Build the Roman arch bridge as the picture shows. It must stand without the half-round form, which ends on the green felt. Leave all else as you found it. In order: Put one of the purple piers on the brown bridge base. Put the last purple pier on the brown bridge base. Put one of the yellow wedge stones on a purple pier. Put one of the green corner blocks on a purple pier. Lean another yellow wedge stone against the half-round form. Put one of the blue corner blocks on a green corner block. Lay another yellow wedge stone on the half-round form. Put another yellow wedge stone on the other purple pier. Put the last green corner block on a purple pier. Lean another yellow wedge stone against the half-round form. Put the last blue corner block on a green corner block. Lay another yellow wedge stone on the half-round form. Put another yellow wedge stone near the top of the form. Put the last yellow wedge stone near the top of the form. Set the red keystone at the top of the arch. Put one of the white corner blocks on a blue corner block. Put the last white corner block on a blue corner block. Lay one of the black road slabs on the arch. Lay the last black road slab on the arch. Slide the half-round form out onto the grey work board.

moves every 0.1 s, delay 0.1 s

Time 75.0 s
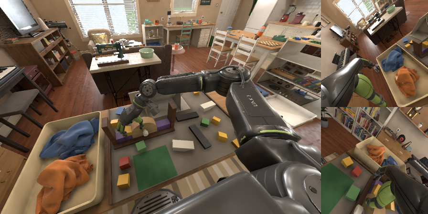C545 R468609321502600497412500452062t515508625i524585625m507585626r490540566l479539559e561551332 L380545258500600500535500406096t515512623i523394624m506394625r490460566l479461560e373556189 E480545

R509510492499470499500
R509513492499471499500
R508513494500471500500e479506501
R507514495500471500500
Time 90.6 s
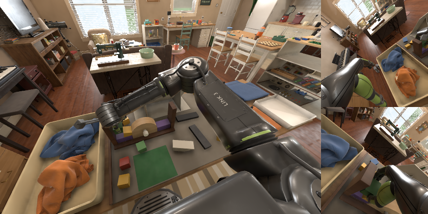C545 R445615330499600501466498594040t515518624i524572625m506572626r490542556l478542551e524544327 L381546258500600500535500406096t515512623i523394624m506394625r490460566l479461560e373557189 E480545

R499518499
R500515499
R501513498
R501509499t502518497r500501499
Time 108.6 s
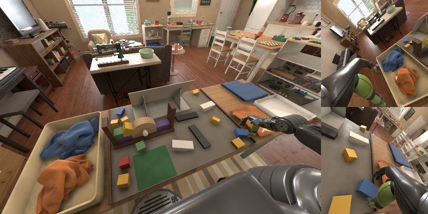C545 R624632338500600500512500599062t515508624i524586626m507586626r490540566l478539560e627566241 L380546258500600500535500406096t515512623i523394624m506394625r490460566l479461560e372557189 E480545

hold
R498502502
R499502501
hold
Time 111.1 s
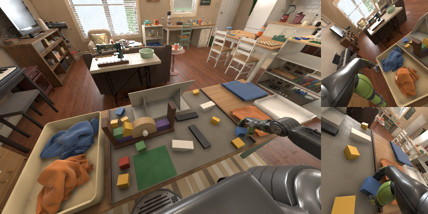C545 R621636339500600500512500599040t515518624i524573625m506573625r490540562l479539556e627567243 L380546258500600500535500406096t515512623i523394624m506394625r490460566l479461560e372557189 E480545

R451474504500494500500e501499507
R448474505500494500500t501519496m500491497r500501497l500500498e502500511
R447474504500494500500e502498518
R447474504499495500500e503497524
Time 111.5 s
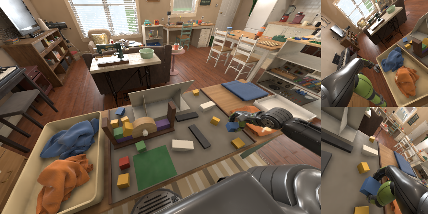C545 R598622340501600500503500600040t515517624i524572625m506572626r491540558l479539553e628566248 L380546258500600500535500406096t515512623i523394624m506394625r490460566l479461560e372557189 E480545

R448474504499495501500i499492498r499501499l500501499
R448474504500494501500
R447475503500494500500
R447475503500494500500r500501499l500501499
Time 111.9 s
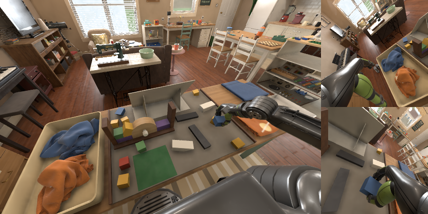C545 R578612341500600500495500600040t515518624i523573625m507572626r490541557l479540552e629564258 L380546258500600500535500406096t515512623i523394624m506394625r490460566l479461560e372557189 E480545

R447475504500494500500
R447475503500494500500
R447476502499494500500
R447478502499494500500
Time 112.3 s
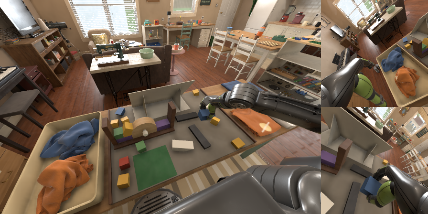C545 R555600342501600500487500599040t515518624i523573625m507572626r490542556l478541551e625557280 L380546258500600500535500406096t515512623i523394624m506394625r490460566l479461560e372557189 E480545

R446480502500495501500e469472552
R444484500500495501500
R443488498500494500500
R443495496500494500500
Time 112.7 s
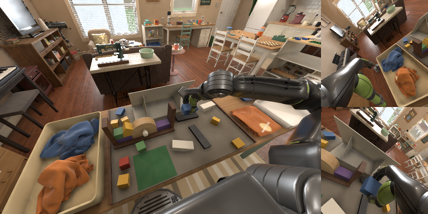C545 R531591342500600500479500598040t515518624i523573625m507572626r490542556l478541551e612545303 L380546258500600500535500406096t515512623i523394624m506394625r490460566l479461560e373557189 E480545

R442500495500494501500e449480538
R443506493500494501500e446482533
R444509492500494501500e444487528
R444512492e442493525
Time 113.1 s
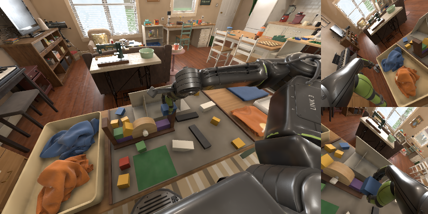C545 R506590340501600500470501595040t515518624i523573625m507572626r490542556l478541551e590537320 L380546258500600500535500406096t515512623i523394624m506394625r490460566l479461560e373557189 E480545

R444513492e438497521
R445514492501499500500e438499516
R445515492e438501510
R446516491e440504505
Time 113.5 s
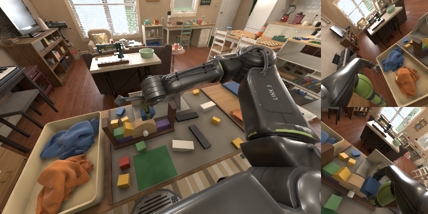C545 R480595336501600500466501594040t515518624i523573625m507572626r490542556l478541551e563536330 L380546258500600500535500406096t515512623i523394624m506394625r490460566l479461560e373557189 E480545

R448517491t500518496r500501499l500501500e444508501
R454516492e450508497
R461514494
R472513495
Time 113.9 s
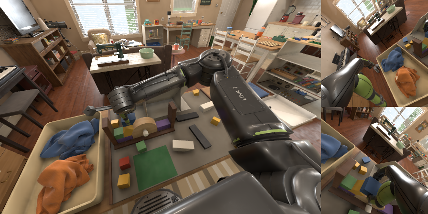C545 R457602333501600500466501594040t515518624i523572625m507572626r490543556l478542551e538539330 L380546258500600500535500406096t515512623i523394624m506394625r490460566l479461560e373557189 E480545

R482510496
R492507498
R498503500500500501500
hold
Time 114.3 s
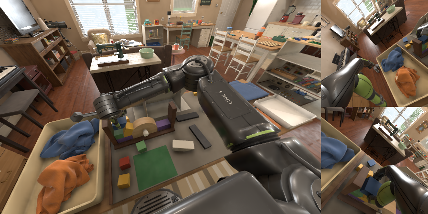C545 R448607331501600500466500594040t514518624i523572625m507572626r490543556l478542551e529543329 L381546258500600500535500406096t515512623i523394624m506394625r490460566l479461560e373557189 E480545

hold
hold
hold
R502500499
R503500498
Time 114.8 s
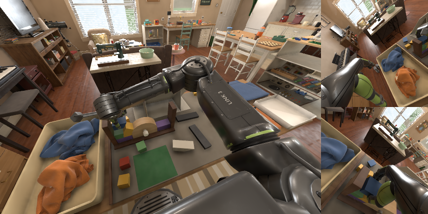C545 R448607331500600500466500594040t514518624i523572625m507572626r490543556l478542551e529543329 L381546258500600500535500406096t515512623i523394624m506394625r490460566l479461560e373557189 E480545

R503500498
hold
hold
R500504499
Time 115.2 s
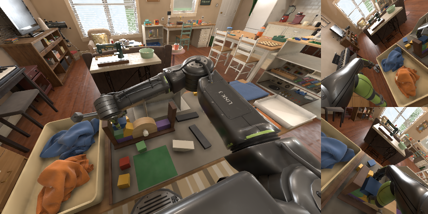C545 R448607331500600500466500594040t514518624i523572625m507572626r490543556l478542551e529543329 L381546258500600500535500406096t515512623i523394624m506394625r490460566l479461560e373557189 E480545

R498509498
R497513498
R496514498501500500500
R496514498
